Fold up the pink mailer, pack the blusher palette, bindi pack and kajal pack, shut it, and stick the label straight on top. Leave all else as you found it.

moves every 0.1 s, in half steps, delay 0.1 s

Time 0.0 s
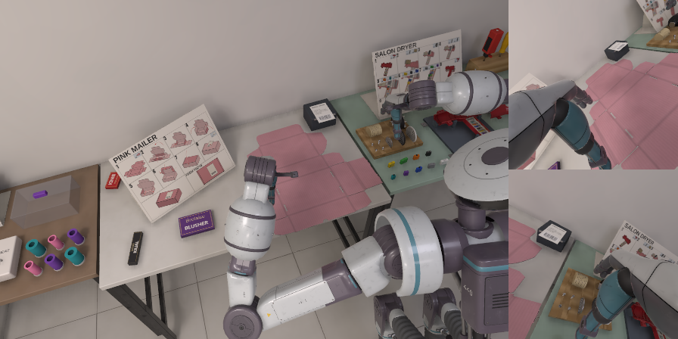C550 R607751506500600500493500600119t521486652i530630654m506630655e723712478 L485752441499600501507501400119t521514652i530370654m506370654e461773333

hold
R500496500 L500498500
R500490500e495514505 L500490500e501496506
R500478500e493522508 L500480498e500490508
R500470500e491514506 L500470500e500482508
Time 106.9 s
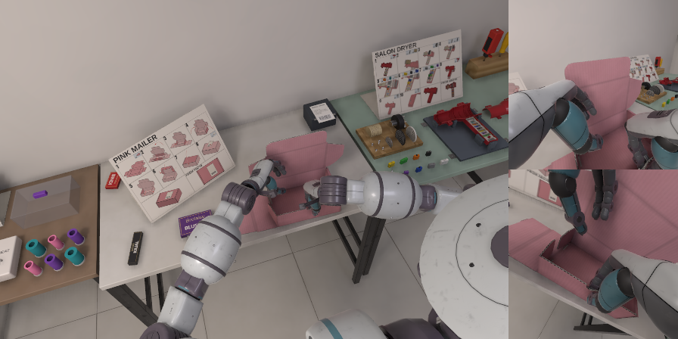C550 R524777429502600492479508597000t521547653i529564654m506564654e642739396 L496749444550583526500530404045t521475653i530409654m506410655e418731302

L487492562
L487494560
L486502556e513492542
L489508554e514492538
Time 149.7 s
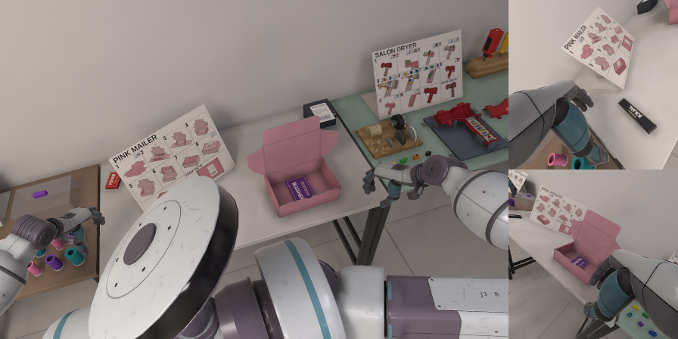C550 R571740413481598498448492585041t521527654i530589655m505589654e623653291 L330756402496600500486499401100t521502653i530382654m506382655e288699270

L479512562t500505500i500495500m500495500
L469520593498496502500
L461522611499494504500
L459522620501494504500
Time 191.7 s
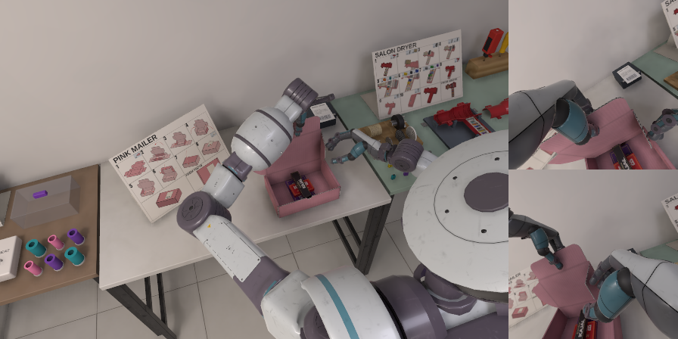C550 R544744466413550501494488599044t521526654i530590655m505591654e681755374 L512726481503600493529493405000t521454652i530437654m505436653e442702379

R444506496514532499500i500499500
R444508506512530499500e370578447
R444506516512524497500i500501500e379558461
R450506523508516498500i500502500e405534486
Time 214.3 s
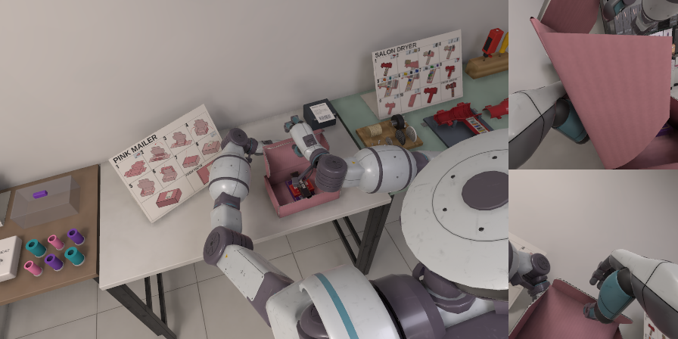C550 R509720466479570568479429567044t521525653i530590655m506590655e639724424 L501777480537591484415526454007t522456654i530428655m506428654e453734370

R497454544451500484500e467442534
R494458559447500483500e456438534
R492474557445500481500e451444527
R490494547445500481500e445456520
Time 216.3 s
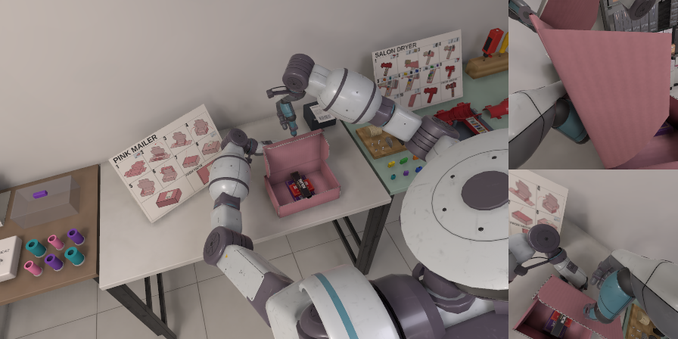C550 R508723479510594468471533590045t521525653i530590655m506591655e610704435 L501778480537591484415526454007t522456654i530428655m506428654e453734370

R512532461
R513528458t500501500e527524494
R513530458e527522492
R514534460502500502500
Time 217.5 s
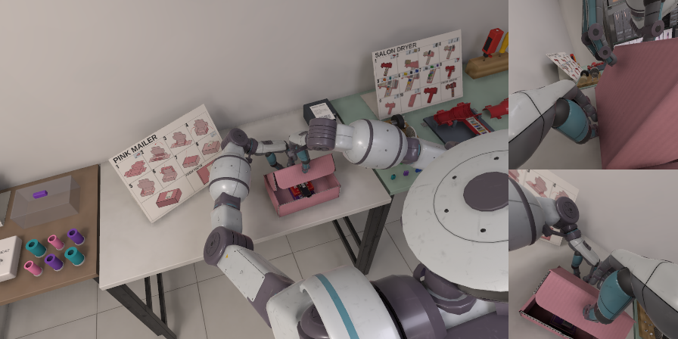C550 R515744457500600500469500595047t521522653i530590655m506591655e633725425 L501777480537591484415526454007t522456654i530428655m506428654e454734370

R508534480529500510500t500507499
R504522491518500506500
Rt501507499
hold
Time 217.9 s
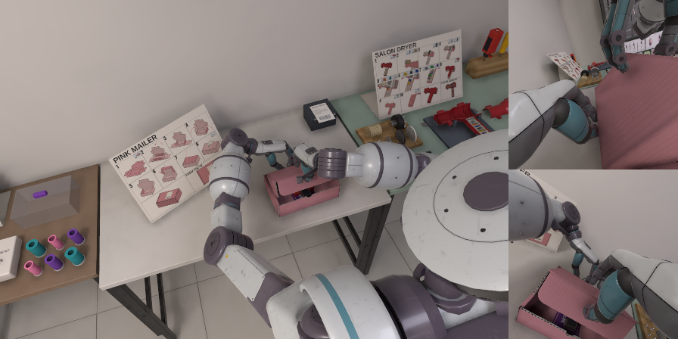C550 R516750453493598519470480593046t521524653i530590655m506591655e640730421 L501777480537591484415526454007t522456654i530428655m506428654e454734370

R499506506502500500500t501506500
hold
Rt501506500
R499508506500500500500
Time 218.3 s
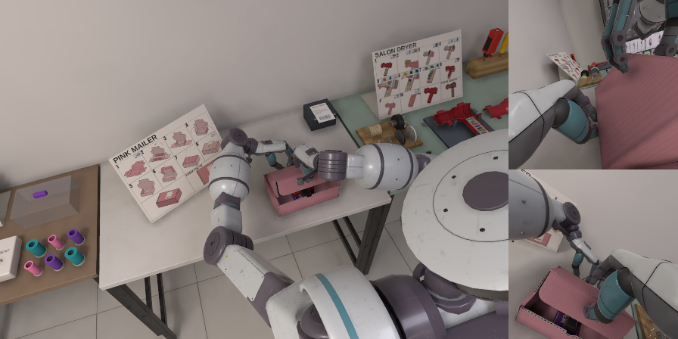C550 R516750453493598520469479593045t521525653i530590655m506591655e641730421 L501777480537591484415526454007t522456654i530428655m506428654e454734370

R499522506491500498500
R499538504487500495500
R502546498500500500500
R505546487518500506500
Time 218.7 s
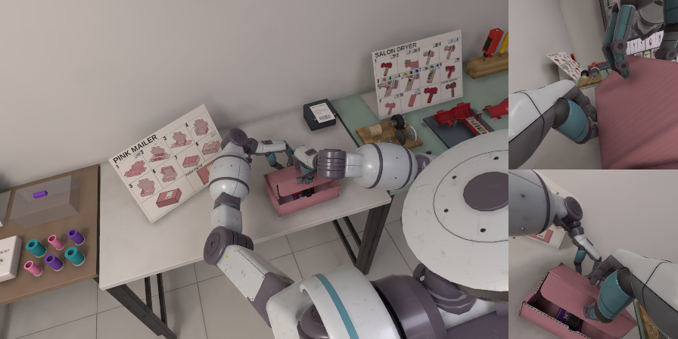C550 R516752452495599515469484594045t521525653i530590655m506591655e640731420 L501777480537592484415526454007t522456654i530428655m506428654e454734370

R509542474522502507500t501506499e527530476 Li500501500
R509536465520502506500t501507499e522526477
R508530463509500502500m499496500e514522481
R508524461498500500500e507516486
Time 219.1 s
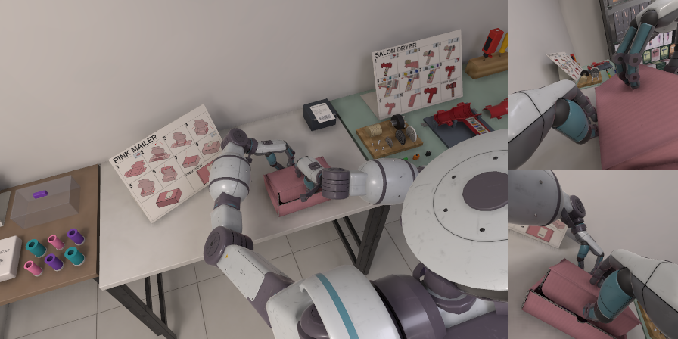C550 R518761447491596527470472591048t521525654i530592655m506595655e644736416 L501777480537591484415526454007t522456654i530428655m506428654e454734370

R507526468491500498500m500494499
R507532474489500496500t499497500m500495499
R505532485t499495500
R502528491496500499500
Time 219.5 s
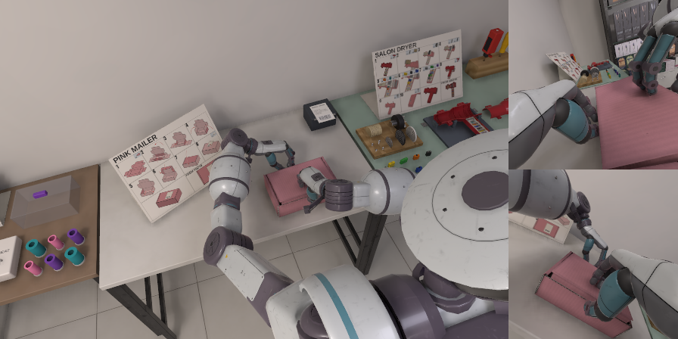C550 R519767440492597524470475592040t522530653i530591655m506590655e646740413 L501777480537591484415526454007t522456654i530429655m506428654e453734370

R501518496
hold
hold
R500506500498500498500m501499500
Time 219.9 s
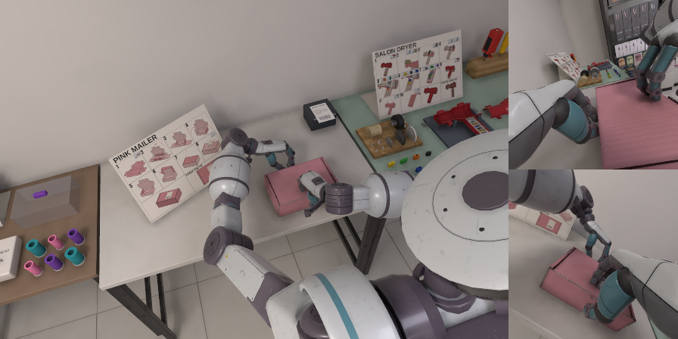C550 R520770439492597523470476592044t521526653i530591655m505590654e646741412 L501777480537591484415526454007t522456654i530429655m506428654e453734370

hold
Li500499500
R500500500t500501500i500498500m500498500 L497498503
R500474500t500502500i500499500m500499500 L482490512
R500444502t501509499i500494499m500497499e494476520 L466478522
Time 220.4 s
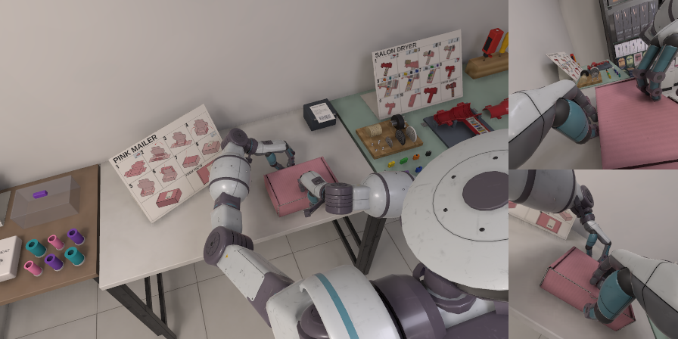C550 R520770439493597522470477592044t521526653i530590655m506590654e646741412 L501777480537591484415526454007t522456654i530428655m506428654e454734370

R512426516504500501500t501516497i500490498m500495499e505464523 L454466522
R528432535509500502500t501518497i500489498m500494499e528462516 L450462513
R553456564515502505500t499495501i500503501m500502501e566466500 L443454494
R572474587522502507500t499488503m500503502e593466486 L440438476
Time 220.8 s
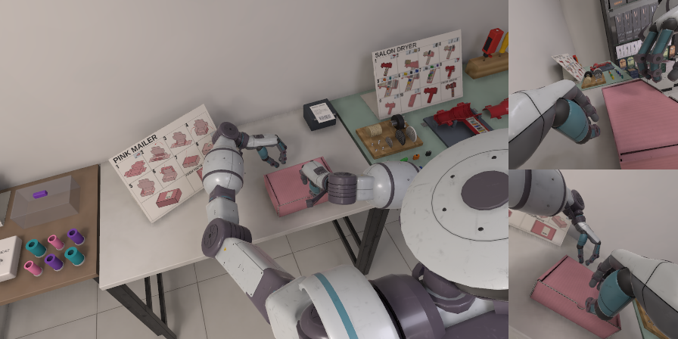C550 R521758441492597524470475592026t522538651i530582653m506586653e648735415 L493772484537591484415527454007t522456654i530428655m506428654e453728374

R583488597526502509500m500503501e605468475 L440434460501500506500
R583490598527502510500e602470469 L448442448505500511500
R582490601529502510500t500498500i500501500e591472466 L463454436509498521500
R578494602528502508500e579476466 L480472429510498528500e425496420
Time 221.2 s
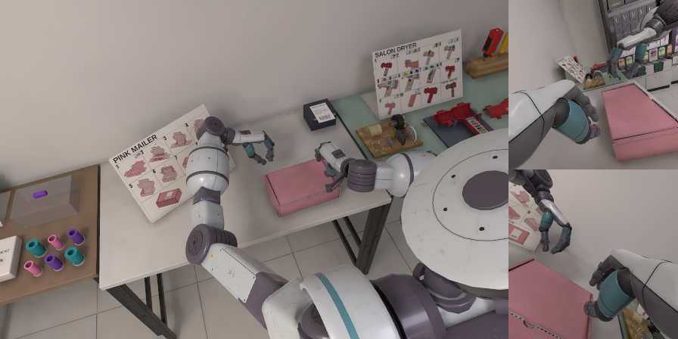C550 R536753460488591539473459587037t521530653i530587654m506588655e668728411 L481760478534593485415524454007t522456654i530428655m506428654e441725366

R565508602526502509500e555486470 L496486427511498530500
R547518604524502509500e532500477 L501490432513498530500
R527532605522502507500e505514487 L505494438512498528500
R512542602520502506500e485526495 L503496448509498523500
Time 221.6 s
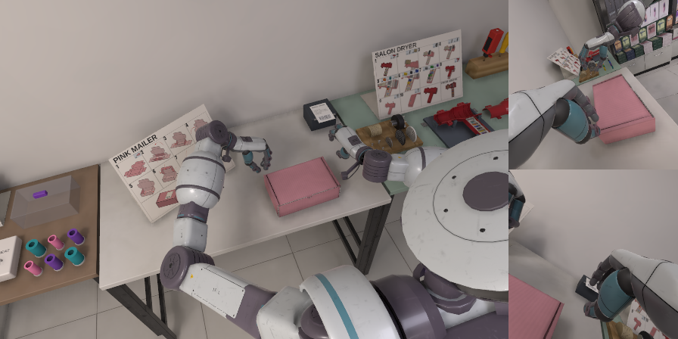C550 R552752485483580558477440577039t521528653i530588654m506588654e680724405 L477754462512599495412508454007t522456654i530428655m506428654e426724349

R501546598520502506500e469534501 L501498469505500513500
R495550597520502506500e460538503
R493550598520502506500e452540504
R494550595518500506500e446540504 L500500502
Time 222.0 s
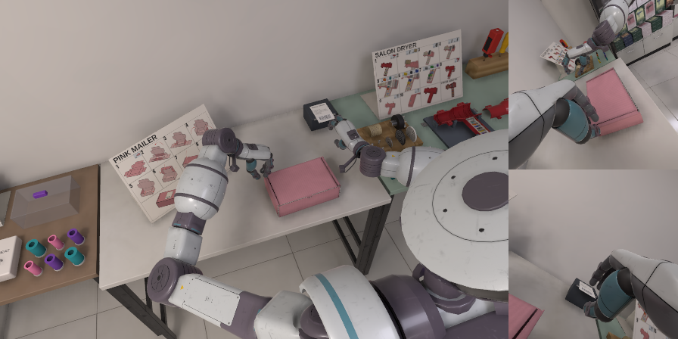C550 R554761507481571568481429568039t521528653i530588654m506588654e675730406 L477753455500600501412500453007t522456654i530428655m506428654e421723342

R495544579515500505500e449536503
R495530561513502505500e456528504
R497520531e474518502
R496510509
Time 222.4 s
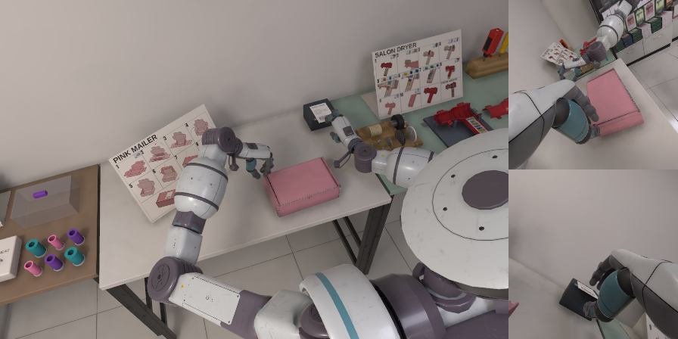C550 R553768525479562576484422560039t521528653i530588654m506588654e665737407 L477753455500600500411500454007t522456654i530428655m506428654e421723342

hold
hold
hold
hold
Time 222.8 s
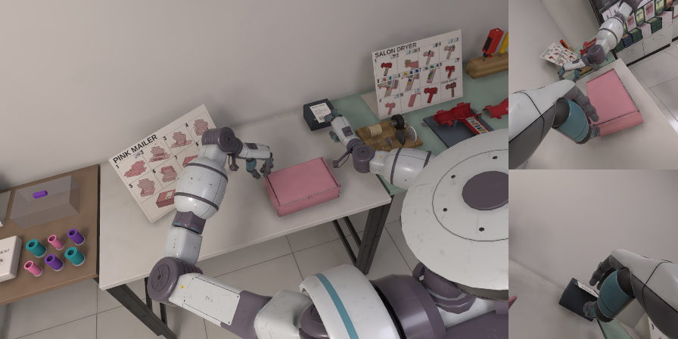C550 R553770526479561576484421559039t521528653i530588654m506588654e663738407 L477753455500600500411500454007t522456654i530428655m506428654e421723342

hold
L500500498
hold
hold
hold
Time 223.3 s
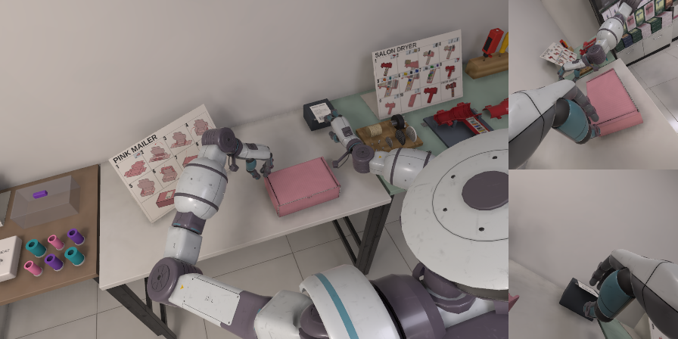C550 R553770526479561576484421559039t521528653i530588654m506588654e663738407 L477753455500600500411500454007t522456654i530428655m506428654e421723342

R493506522500498500500t500504500i500497500m500497500
R487510544t500506500i500495500m500495500
R486508550
R488504546t500505500i500495500m500495500
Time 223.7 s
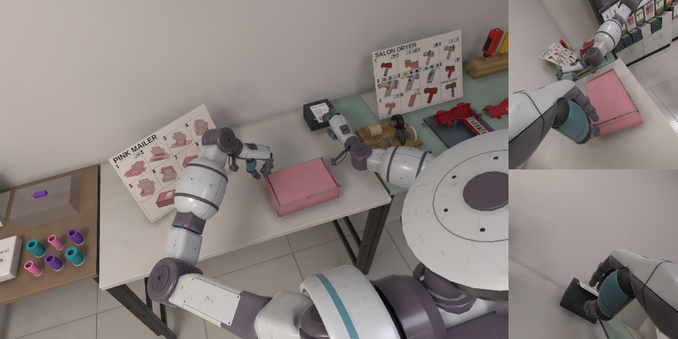C550 R551771532479561576484421559031t521532653i530584654m506584654e660738408 L477753455500600500411500454007t522456654i530428655m506428654e421723342

R488500539t500504500i500495500m500495500e469492519
R491498535t500504500i500495500m500495500
R494498520t500504500i500495500m500495500
Rt500504500i500495500m500495500
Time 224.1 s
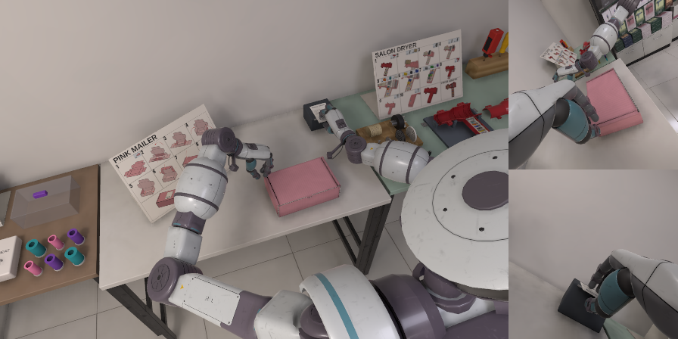C550 R548771540478561576484421559020t522537653i530578655m506578654e653737412 L477753455500600500411500454007t522456654i530428655m506428654e421723342

R500500500t500504500i500495500m500495500
Rt500505500i500495500m500495500
Rt500505500i500495500m500495500
Rt500505500i500495500m500495500
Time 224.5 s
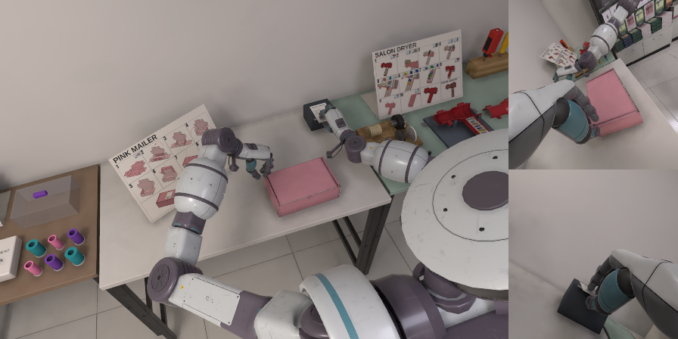C550 R548771540478561576484421559008t522543653i530572655m506572655e652737412 L477753455500600500411500454007t522456654i530428655m506428654e421723342

Rt500505500i500495500m500500499
Rt500503499i500498499m500498499
Rt500506498i500496498m500497499
Rm500497499
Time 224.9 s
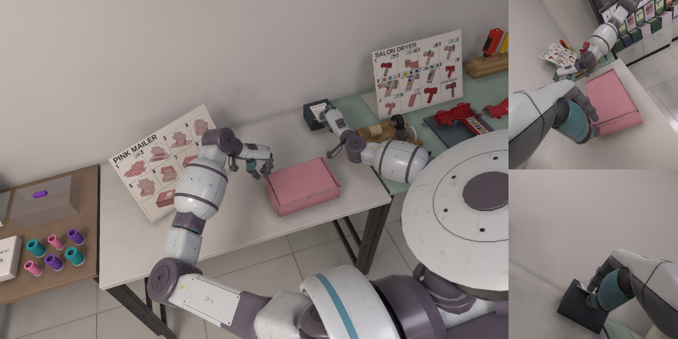C550 R548771540478561576484421559005t522545654i530570655m506571654e653737412 L477753455500600500411500454007t522456654i530428655m506428654e421723342

R500504502
R500504502
R500494502
R499482504t501505499m500497499
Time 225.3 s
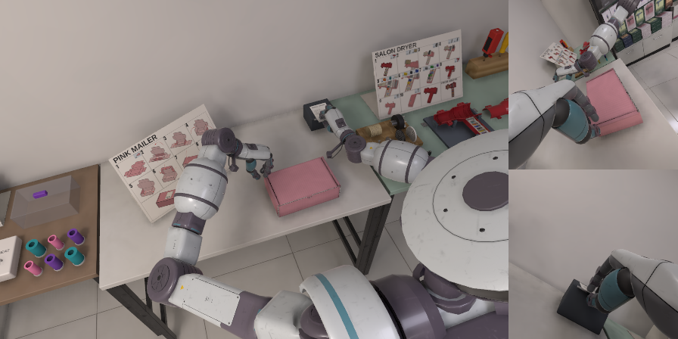C550 R548771540478561576484421559003t521546653i530569654m506571654e652737412 L477753455500600500411500454007t522456654i530428655m506428654e421723342

R498468509t501505498i500495498m500497499
R498456511t501505498i500495498
R497446513t500505498m500498499e506472517
R495440515t500506498i500496499e505466521
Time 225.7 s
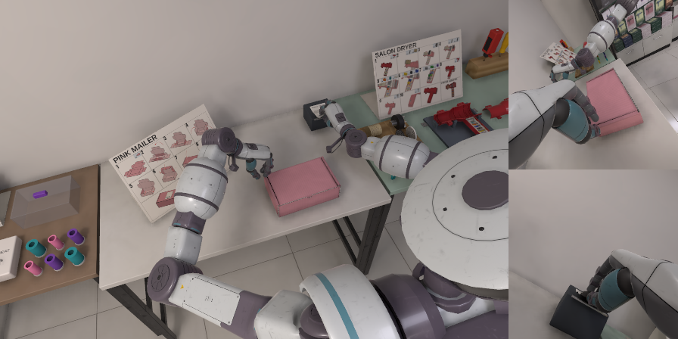C550 R548763542479561576484421559000t522550652i530566653m506568653e653735413 L477753455500600500411500454007t522456654i530428655m506428654e421723342

R497432513e507464521
R497430505t501507498i499495498m500498499e512466516
R493434477502498500500e522474507
R488446445t501508498i499494498e530486496
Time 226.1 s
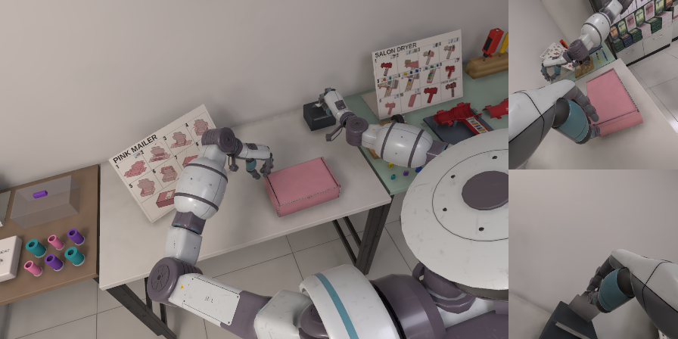C550 R547749543478561576484421559000t521551651i530565653m506567653e655728417 L477753455500600500411500454007t522456654i530428655m506428654e421723342

R482468416504498501500t501506498i500494498e531504485
R476482399507498503500t502508498i500493498e528516478
R474500389e523526473
R472498391507500503500t502508497m500497499e517528474
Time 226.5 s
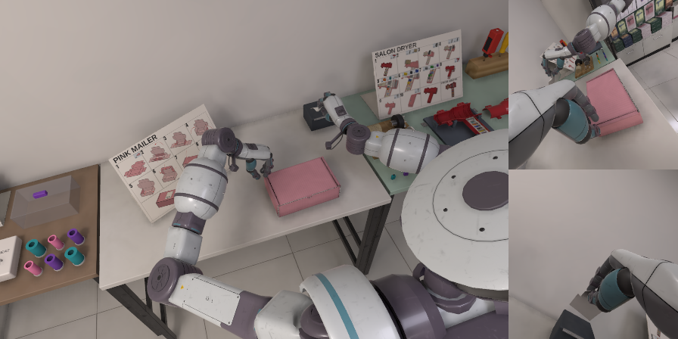C550 R543743525477558578484419556000t521551652i530566654m506566653e662728415 L477753455500600500411500454007t522456654i530428655m506428654e421723342

R472496391507498503500i500492497e513526477
R472500390506498501500e509528476
R472496390506498501500e505528476
R470496390507498503500e499530478
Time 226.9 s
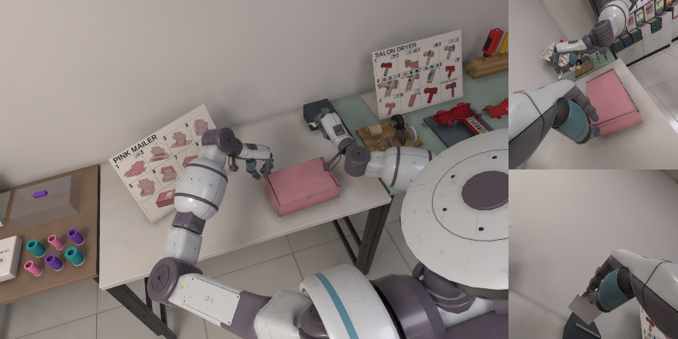C550 R537742502475555580484416552000t521551652i530565654m506565653e665733409 L477753455500600500411500454007t522456654i530428655m506428654e421723342

R470500390507500503500e493534479
R466500393507500503500e485536479
R462504400507500503500e475540481
R457508409e464542483
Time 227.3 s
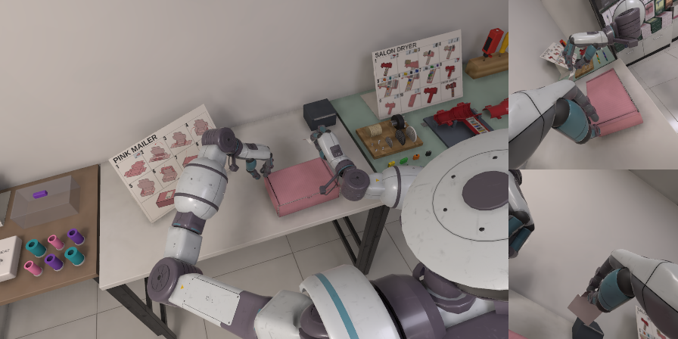C550 R531741481474551582485414549000t521551652i530565654m506565653e664740405 L477753455500600500411500454007t522456654i530428655m506428654e421723342

R453516416504502501500e453546484
R450514423504504501500e445546483
R451522427504504501500e444546479
R455526434t501507498i499495498m501499500e448542479
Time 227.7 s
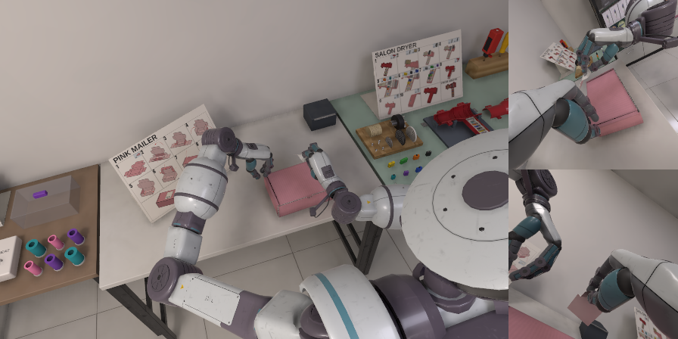C550 R521744461475548584487412546000t521551652i530565654m506565653e655749401 L477753455500600500411500454007t522456654i530428655m506428654e421723342

R472538455502502500500t501505499e467532481
R489546476500502500500i499496498m500499500e486522483
R501552485496500499500e500516484
R503546487493500497500e505512485
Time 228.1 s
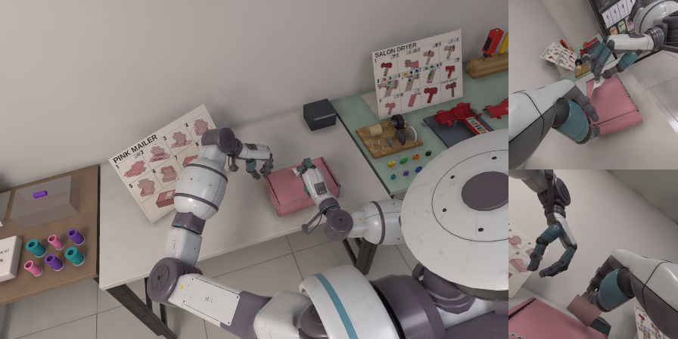C550 R515752453476547585487412545000t521551652i529565654m506566653e648756397 L477753455500600500411500454007t522456654i530428655m506428654e421723342

R505540487491500498500e505510487
R505536485489500498500e505508487
R505532485489500496500
R504522489491500498500
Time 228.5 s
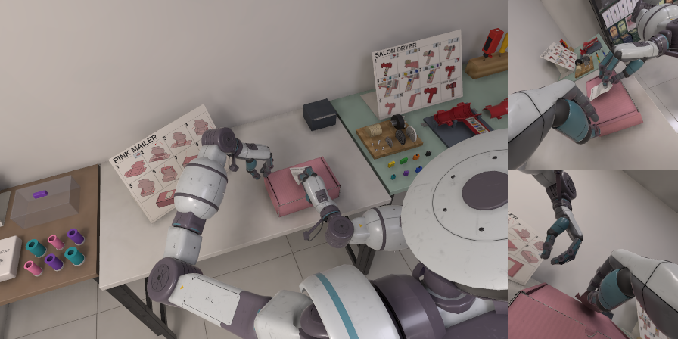C550 R516760450476552582486415550000t521551652i529566654m506566653e649758394 L477753455500600500411500454007t522456654i530428655m506428654e421723342

R503514493496500499500
hold
hold
hold
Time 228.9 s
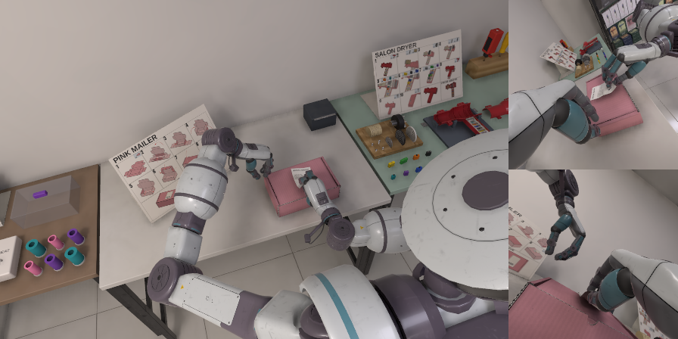C550 R517764448477555580485417553000t521551652i529566654m506566653e650759393 L477753455500600500411500454007t522456654i530428655m506428654e421723342

hold
hold
R502498500
hold
hold
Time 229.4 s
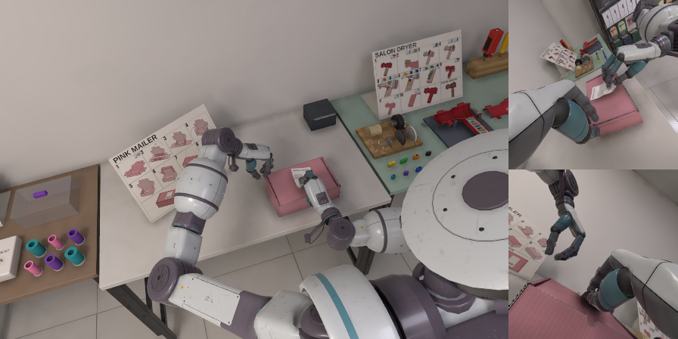C550 R517763448477555580485417553000t521551652i529566654m506566653e650759393 L477753455500600500411500454007t522456654i530428655m506428654e421723342

hold
R498498498501496496500t502504499m500498499
R497494497501490494500
R498494498501488494500
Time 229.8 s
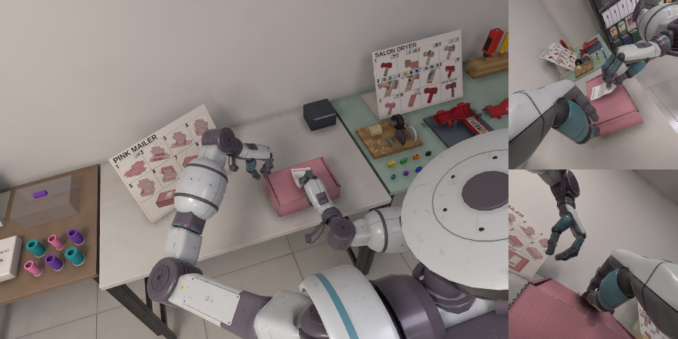C550 R517763448477555580482417553000t521551652i529566654m506565653e650759393 L477753455500600500411500454007t522456654i530428655m506428654e421723342

R498498498503488493500
R498500498503488493500
R496502499503488493500
R496504499501490494500e515482513
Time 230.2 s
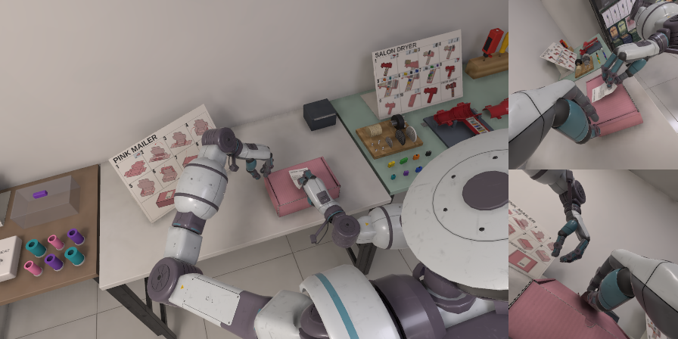C550 R516762448472556578474417550000t521550652i529565654m506565653e654755395 L477753455500600500411500454007t522456654i530428655m506428654e421723342

R498506498501490494500
R500504498
hold
hold
